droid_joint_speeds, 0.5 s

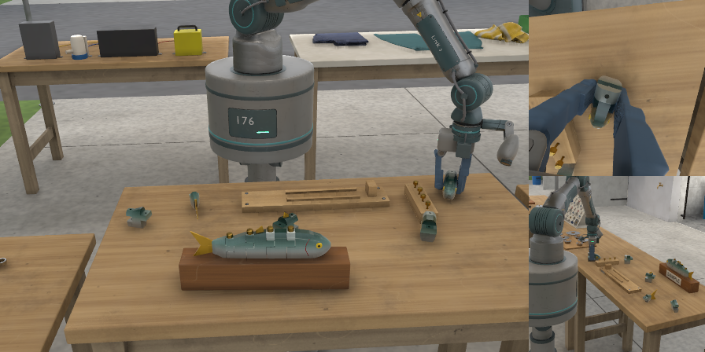R joints -58 65 76 0 39 69, 374 559 21, 0 0 -100, 19 98 0, 32. Torso joints 314. Base. Camera 1603 261 631, -89 -14 -44, -14 99 -2

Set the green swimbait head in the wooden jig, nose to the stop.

[0.00, -0.06, 0.03, 0.00, 0.03, 0.00, 0.72, 0.000, 0.000, 0.000, 0.000]
